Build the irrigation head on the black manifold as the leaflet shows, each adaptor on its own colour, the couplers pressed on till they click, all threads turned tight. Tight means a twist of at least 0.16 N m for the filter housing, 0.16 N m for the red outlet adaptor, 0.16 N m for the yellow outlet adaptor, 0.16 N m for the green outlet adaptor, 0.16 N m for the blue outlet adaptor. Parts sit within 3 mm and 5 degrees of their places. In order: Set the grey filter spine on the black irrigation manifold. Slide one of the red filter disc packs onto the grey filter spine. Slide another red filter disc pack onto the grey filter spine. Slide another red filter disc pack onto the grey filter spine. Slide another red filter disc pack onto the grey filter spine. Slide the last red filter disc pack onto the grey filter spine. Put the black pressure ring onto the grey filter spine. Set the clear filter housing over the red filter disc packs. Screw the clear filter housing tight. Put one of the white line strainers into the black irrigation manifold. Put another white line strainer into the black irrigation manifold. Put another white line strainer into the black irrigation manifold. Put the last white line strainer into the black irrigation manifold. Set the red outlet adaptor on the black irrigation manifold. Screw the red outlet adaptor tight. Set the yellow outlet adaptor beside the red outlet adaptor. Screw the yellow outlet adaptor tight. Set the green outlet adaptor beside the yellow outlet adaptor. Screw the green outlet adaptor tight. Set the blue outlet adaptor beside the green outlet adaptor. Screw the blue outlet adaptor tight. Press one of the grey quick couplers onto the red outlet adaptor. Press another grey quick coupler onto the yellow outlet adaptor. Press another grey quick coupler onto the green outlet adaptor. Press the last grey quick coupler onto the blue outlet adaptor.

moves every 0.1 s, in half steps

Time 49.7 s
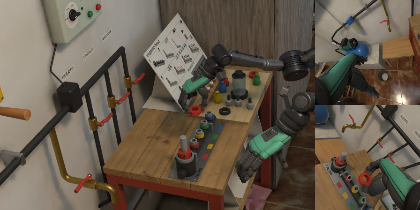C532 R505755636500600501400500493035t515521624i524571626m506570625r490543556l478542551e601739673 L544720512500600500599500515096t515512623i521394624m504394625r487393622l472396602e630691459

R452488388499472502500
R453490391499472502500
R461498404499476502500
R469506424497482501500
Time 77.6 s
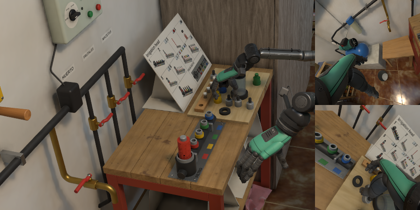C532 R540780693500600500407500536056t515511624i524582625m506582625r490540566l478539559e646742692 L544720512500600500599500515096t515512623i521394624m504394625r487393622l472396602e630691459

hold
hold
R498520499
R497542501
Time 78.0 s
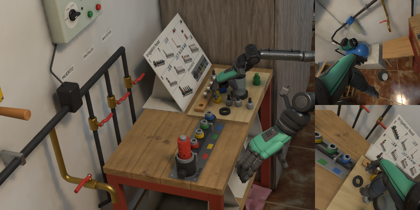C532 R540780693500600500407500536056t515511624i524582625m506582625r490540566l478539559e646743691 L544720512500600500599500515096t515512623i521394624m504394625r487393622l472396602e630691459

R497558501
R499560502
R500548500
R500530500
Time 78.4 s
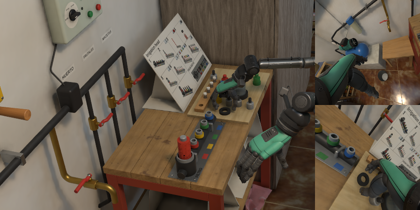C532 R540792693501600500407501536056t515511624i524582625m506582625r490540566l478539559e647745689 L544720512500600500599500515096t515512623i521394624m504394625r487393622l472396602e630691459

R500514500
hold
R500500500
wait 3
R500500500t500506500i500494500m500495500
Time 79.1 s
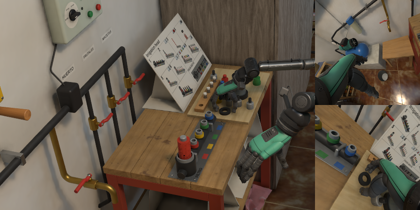C532 R539794693500600500407500536056t515511624i524582625m506582625r490540566l478539559e647746688 L544720512500600500599500515096t515512623i521394624m504394625r487393622l472396602e630691459

R500502500t500511500i500489500m500489500
Rt500512500i500488500m500488500
Rt500501500i500499500m500499500
Rt501505499i499499499m500500499r500500499
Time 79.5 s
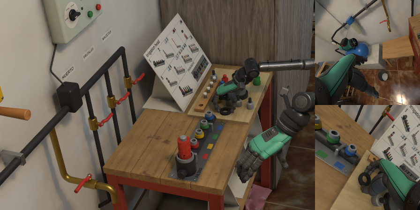C532 R539795693500600500407500536040t515518625i524573626m506573626r490540566l478539559e647746688 L544720512500600500599500515096t515512623i521394624m504394625r487393622l472396602e630691459

Rt501511498i499497499m500498499r500500497l501500498
Rt501514497i499493499m500494498
R500496500t501512498r500500497l501501497
R500484500t501513497i499491498m500492498r500500497
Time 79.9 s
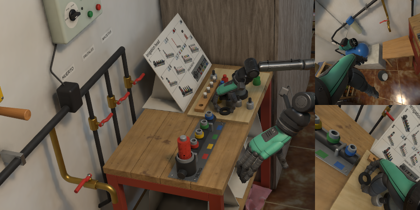C532 R539795693500600500407500536038t515521624i524574625m506574625r490540563l479540557e647746688 L544720512500600500599500515096t515512623i521394624m504394625r487393622l472396602e630691459

R501470498t501513498l501500498
R497450490500498500500r500500497l500500498
R489434477500494500500i499492499m500494499l500500498
R474428453500488500500
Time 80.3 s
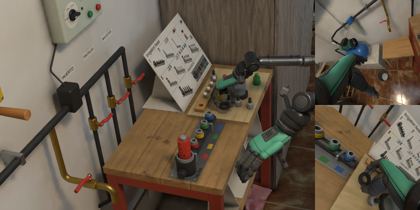C532 R538785691500600500406500535038t515520624i524573625m506573625r490540560l479540554e645744690 L544720512500600500599500515096t515512623i521394624m504394625r487393622l472396602e630691459

R460432427500480500500r500501497l500501498
R450444406500476500500
R446454399500476500500
R447462397500476500500t501514497r499501499l500501498
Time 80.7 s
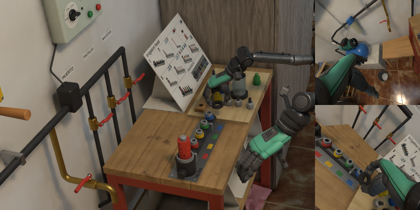C532 R529774674500600500402500520038t515520624i524573625m506573625r490541557l478541552e633744688 L544720512500600500599500515096t515512623i521394624m504394625r487393622l472396602e630691459

R446462399500476500500
R446464399500476500500
R444464398500478500500r500501499
R444464398499478502500
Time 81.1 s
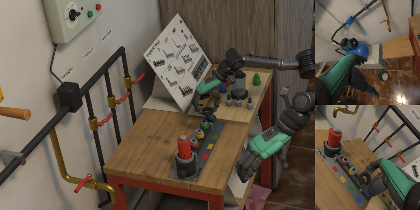C532 R519767655501600500400501505038t515520624i524573625m506573625r490542557l478542551e616744681 L544720512500600500599500515096t515512623i521394624m504394625r487393622l472396602e630691459

R445462396499476502500
R447464397499476502500
R446464399499476502500
R446464399499478502500
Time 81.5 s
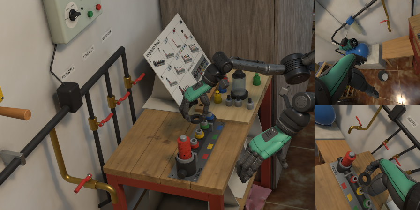C532 R506759631500600500401500487038t515520624i524573625m506573625r490543556l478542551e600740669 L544720512500600500599500515096t515512623i521394624m504394625r487393622l472396602e630691459

R448466401499478502500
R454478412500480500500
R463490430500484500500
R475506455499490502500
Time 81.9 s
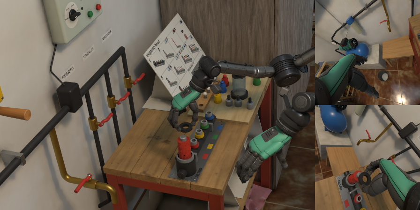C532 R496755613501600501404501472038t515520624i524573625m506573625r490543556l478542551e588734657 L544721512500600500599500515096t515512623i521394624m504394625r487393622l472396602e630691459

R488516481
R497516497
R500506500
hold
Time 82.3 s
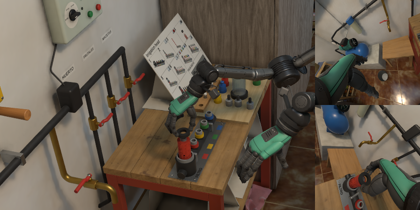C532 R494757610500600500404500471038t515520624i524573625m506573625r490543556l478542551e588734655 L544720512500600500599500515096t515512623i521394624m504394625r487393622l472396602e630691459

hold
hold
R500506500
R498512499
R498516499
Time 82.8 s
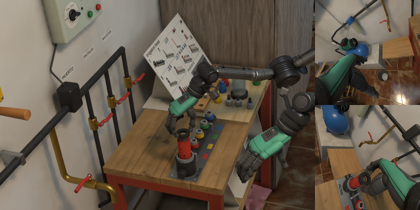C532 R494758610500600500404500471038t515520624i524573625m506573625r490543556l478542551e588734655 L544720512500600500599500515096t515512623i521394624m504394625r487393622l472396602e630691459

R500516500
R500516500
R500516500
R500512500
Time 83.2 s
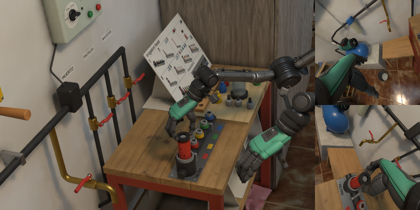C532 R494762610500600500404500471038t515520624i524573625m506573625r490543556l478542551e589735655 L544720512500600500599500515096t515512623i521394624m504394625r487393622l472396602e630691459

R500508500
hold
hold
hold
Rt500507499i500496499m500497499
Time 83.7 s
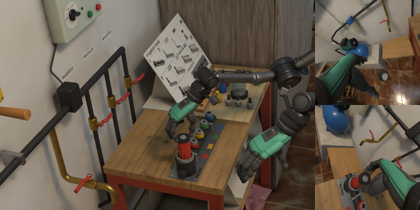C532 R494763610500600500404500471038t515520624i524573625m506573625r490543556l478542551e589735655 L544720512500600500599500515096t515512623i521394624m504394625r487393622l472396602e630691459

R502496501t501500500i500499500m500499500
Rt500499500i500501500m500501500
R500496500t500499500i500502500m500502500
R500484500t500499500i500503500m500503500
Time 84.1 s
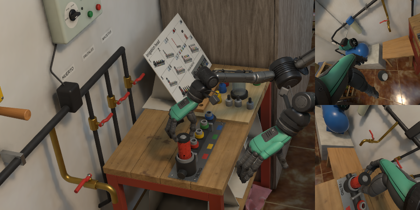C532 R494762610500600500404500471042t515518624i524575625m506575625r490543556l478542551e589735655 L544720512500600500599500515096t515512623i521394624m504394625r487393622l472396602e630691459

R501468503t500498500i500503500m500503500
R510450514500502500500t500492500i500508500m500508500r500500503l500498503
R520442533500504500500t500488500i500511500m500512500r500499504l500499503
R539450564500510500500r500498507l501498506
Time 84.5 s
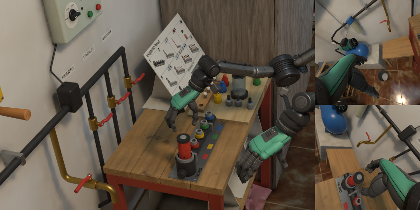C532 R497752614499600500404499473061t515509625i524585625m506585625r490542559l478541553e589734657 L544721512500600500599500515096t515512623i521394624m504394625r487393622l472396602e630691459

R554468593498514499500m500505500l500500504
R564486609499516497500r500500504l500500503
R566496614501518498500r500500502l500500502
R567504612501518498500r500500502
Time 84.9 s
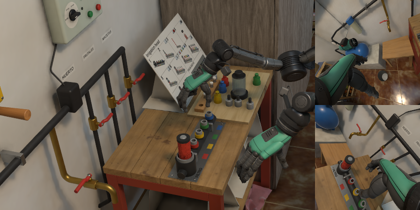C532 R509749637499600500401499485067t515505624i524587625m506588625r490541564l478540558e599738671 L544720512500600500599500515096t515512623i521394624m504394625r487393622l472396602e630691459

R565504612501518498500
R565504612501516498500r500500502l501500501
R564504613501516498500
R564504613499518497500l500499501
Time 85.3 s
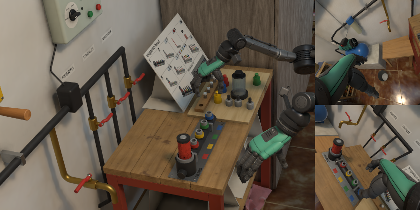C532 R523749659499600500400499497067t515505624i524587625m506588625r490541566l479540559e615740685 L544720512500600500599500515096t515512623i521394624m504394625r487393622l472396602e630691459

R564504613499518497500l500499501
R566504614501518498500
R566504614501518498500
R564502613501518498500
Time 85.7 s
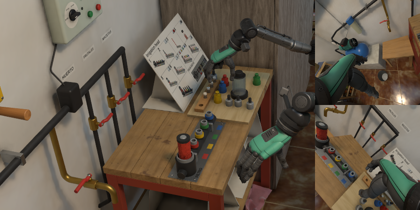C532 R536750682499600500400499510067t515505624i524587625m506588625r490541566l478539560e632739693 L544720512500600500599500515096t515512623i521394624m504394625r487393622l472396602e630691459

R564502613501518498500
R564504613501518498500
R564506613501518498500
R564510613501518498500
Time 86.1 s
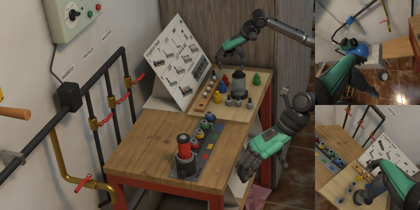C532 R549750705499600500402499522067t515505624i524587625m506588625r490541566l478539560e646739695 L544720512500600500599500515096t515512623i521394624m504394625r487393622l472396602e630691459

R562516608501516498500
R550532587501514498500
R536544561501512498500
R519544532
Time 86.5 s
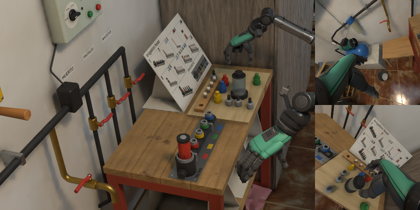C532 R559757721500600499405500531067t515505624i524587625m506588625r490541566l478539560e654741692 L544720512500600500599500515096t515512623i521394624m504394625r487393622l472396602e630691459

R506536513
R501522503
hold
hold
hold
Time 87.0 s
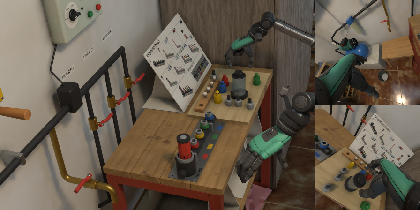C532 R559760722500600500405500531067t515505624i524587625m506588625r490541566l478539560e656743690 L544720512500600500599500515096t515512623i521394624m504394625r487393622l472396602e630691459

R500518500
R499536502
R499552502
R499554502
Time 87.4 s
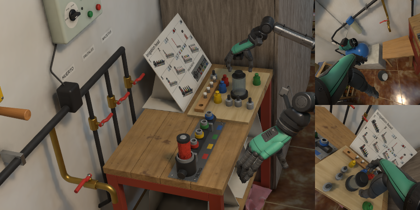C532 R559765722501600500405501531067t515505624i524587625m506588625r490541566l478539560e656744688 L544720512500600500599500515096t515512623i521394624m504394625r487393622l472396602e630691459

R500544500
R500526500
R500512500
hold
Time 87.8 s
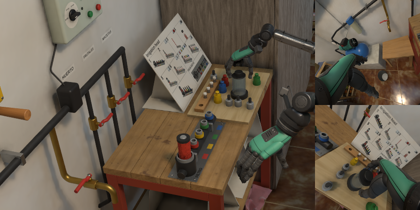C532 R559773722501600500405501531067t515505624i524587625m506588625r490541566l478539560e657745687 L544720512500600500599500515096t515512623i521394624m504394625r487393622l472396602e630691459

hold
hold
Rt500506500i500494500m500494500
R500500500t500511500i500489500m500489500
Rt500512500i500492500m500488500
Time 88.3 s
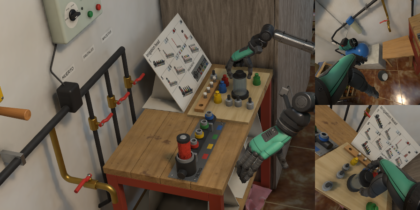C532 R559774722500600500405501531053t515512624i524581625m506580625r490541566l478539560e657745686 L544720512500600500599500515096t515512623i521394624m504394625r487393622l472396602e630691459

Rt500501500i499500500m500500499
R500500500t501506500i499499500m500500499r500500499l500500499
Rt501514498i499494499m500496498r500500497l501500497
Rt501519497i499491499m500491498
R500498500i499491499r500500497l501501497
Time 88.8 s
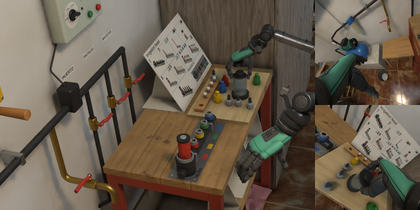C532 R559774722501600500405501531051t515514624i524581625m506580625r490541564l479539557e657745686 L544720512500600500599500515096t515512623i521394624m504394625r487393622l472396602e630691459

R500484500t501519497i499487499m500488498r500500497l501501497
R499466497
R493444489501496503500r500500497l500500498
R487430476499490502500t501520496r500500497l500500498
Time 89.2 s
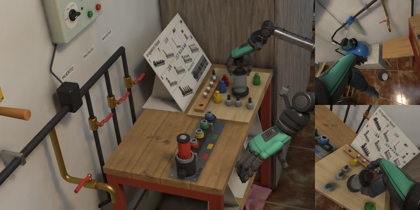C532 R558768721500600500405500530050t515514624i524580626m507579625r490540561l479540554e657744688 L544720512500600500599500515096t515512623i521394624m504394625r487393622l472396602e630691459

R470428445500474500500
R453436416501460498500m499490498r500501497l500501498
R443452397500452500500
R438462392500450500500
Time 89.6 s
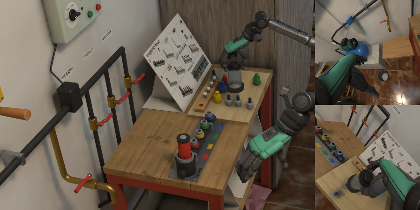C532 R550755706500600500400500506050t515513624i524579626m506578625r490541557l479541552e649740694 L544720512500600500599500515096t515512623i521394624m504394625r487393622l472396602e630691459

R437470389500450500500
R437470389500450500500t501521497i499489498m500491498r499501499l500501499
R437472389499450502500
R436470391499452502500e412486492
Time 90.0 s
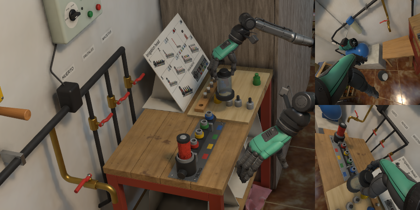C532 R537749684501600501404501471050t515513624i524579625m506578625r490542557l478542551e634734698 L544720512500600500599500515096t515512623i521394624m504394625r487393622l472396602e630691459

R437470389499452502500
R436470387499450502500
R435472388499450502500
R435470388499450502500
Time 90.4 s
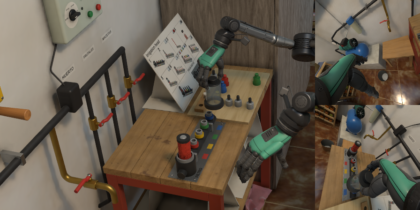C532 R524744661501600501420501440050t515513624i524579625m506578625r490542556l478542551e614731692 L544720512500600500599500515096t515512623i521394624m504394625r487393622l472396602e630691459

R436470387499450502500
R436470387499450502500
R436470387499452502500
R435470388499452502500
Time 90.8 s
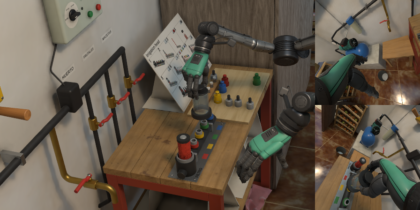C532 R512739641501600500443501418050t514513624i524579625m506578625r490542556l478542551e592725678 L544720512500600500599500515096t515512623i521394624m504394625r487393622l472396602e630691459

R435472388499452502500
R438474392501452503500
R446482405501458504500
R457492423501468504500
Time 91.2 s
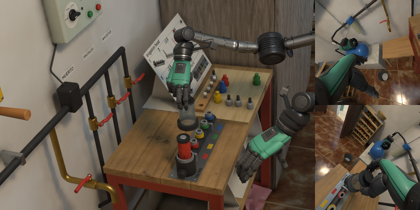C532 R498734617501600500477500403050t514513624i524579625m506578625r490542556l478542551e576710658 L543721512500600500599500515096t515512623i521394624m504394625r487393622l472396602e630691459

R472508452499482502500
R487518476499492502500
R496516494
hold
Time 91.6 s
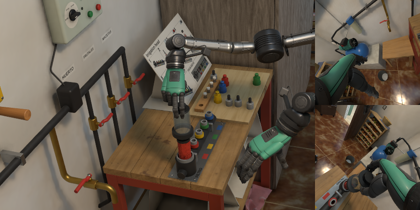C532 R494736610500600500486500401050t514513624i524579625m506578625r490542556l478542551e573704650 L544721512500600500599500515096t515512623i521394624m504394625r487393622l472396602e630691459

hold
hold
R501502496
R504506495
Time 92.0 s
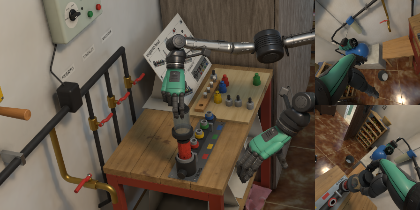C532 R494736610500600500485500401050t514513624i524579625m506578625r490542556l478542551e573704650 L544720512500600500599500515096t515512623i521394624m504394625r487393622l472396602e630690459

R503512497
R502514501
R500520500
R500526500
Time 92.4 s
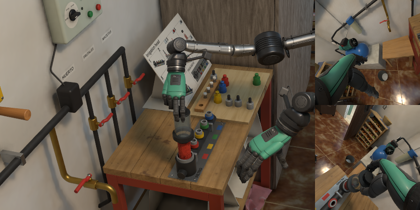C532 R494740610500600500485500401050t514513624i524579625m506578625r490542556l478542551e574707650 L544720512500600500599500515096t515512623i521394624m504394625r487393622l472396602e630690459

R500540500
R500552500
R500562500
R500562500
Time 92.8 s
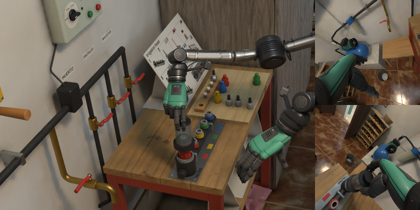C532 R494750610500600500485500401050t514513624i524579625m506578625r490542556l478542551e575711650 L544720512500600500599500515096t515512623i521394624m504394625r487393622l472396602e630690459

R500550500
R500536500
R500522500
R500518500
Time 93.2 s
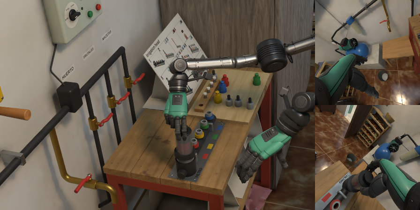C532 R494758610500600500485500401050t514513624i524579625m506578625r490542556l478542551e576713649 L544720512500600500599500515096t515512623i521394624m504394625r487393622l472396602e630690459

hold
hold
R502498501t504522497i499490499m500490498r500501499
hold
R502498501500502500500t504521497
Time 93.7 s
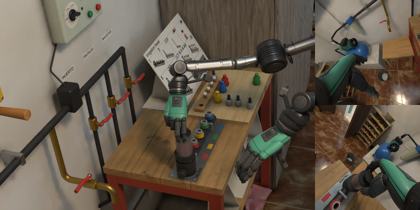C532 R494760610500600500485499401050t514514624i523579625m506579625r490543556l478542551e576713649 L543721512500600500599500515096t515512623i521394624m504394625r487393622l472396602e630690459

R501496503500516500500t504519497m500491498
R503496503500536500500i500491499
R502496505500566500500t503518498
R502496505499592497500m500492498
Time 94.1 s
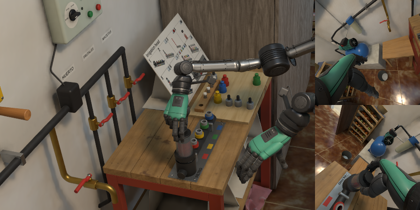C532 R494760610500600501462500408050t515514624i524580625m506579625r490543556l478542551e580721654 L543721512500600500599500515096t515512623i521394624m504394625r487393622l472396602e630690459

R505496504496608499500t502517498
R504498501496614499500t501516498i499490499m500491498
R504498501497614501500t501515498
R504498501498614499500
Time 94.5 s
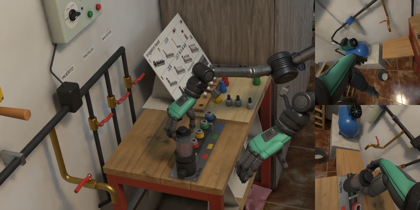C532 R494760610500600500408500462051t515515625i524581625m506580625r490543556l478542551e588732658 L544720512500600500599500515096t515512623i521394624m504394625r487393622l472396602e630690459

R504498501498614499500e494506464
R501498503498616499500e481488451
R501498503500616500500
R501498503500616500500
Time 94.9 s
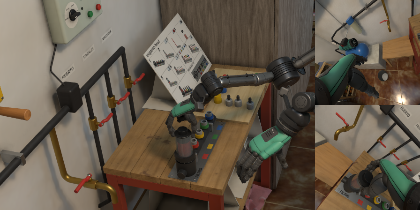C532 R494760611500600499409500541051t516514625i524580625m506579625r490543556l478542551e585732648 L544720512500600500599500515096t515512623i521394624m504394625r487393622l472396602e630690459

R502500501499612497500e466450410
R502500501499606497500e457420422
R503500503501574498500
R502498505502534501500
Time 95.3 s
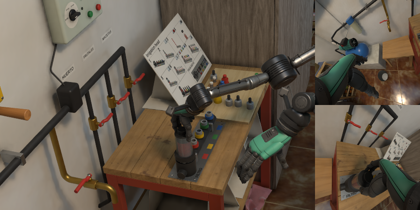C532 R495760610500600500457500591051t516512625i524579625m506578625r490543556l478542551e578719632 L544721512500600500599500515096t515512623i521394624m504394625r487393622l472396602e630691459

hold
Rt499518497i499493499m500494499
R501500503t499515498i499494499m500495499
R500500500498496499500t499506500i500497500m500498500e497496508
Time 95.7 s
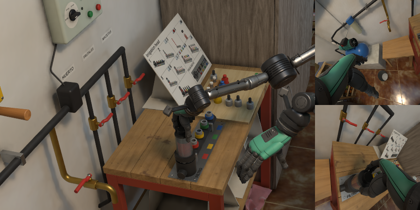C532 R495760611500600501461499592051t516512625i524579625m506577625r490543556l478542551e578718631 L544721512500600500599500515096t515512623i521394624m504394625r487393622l472396602e630691459

R499498496498494499500t500499500i500501500m500501500e497494509
R499498496498488499500t500499500i500501500m500501500e496498518
R499500496498480499500t500498500i500502500m500502500
R498498499497448497500t500498500i500502500m500502500
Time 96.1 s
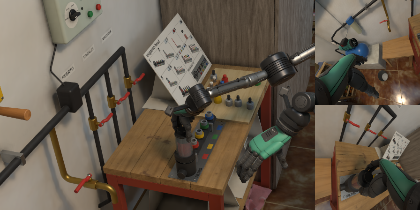C532 R495760610500600500454500589055t516510625i524581625m506579625r490543556l478542551e578718634 L544721512500600500599500515096t515512623i521394624m504394625r487393622l472396602e630691459

R497500501494412494500t500496500i500504500m500504500
R499500502496388494500t500497500e523536605
R499498502498384495500i500502500
R499498502499382496500t499500500m500502500r500499502l500499501
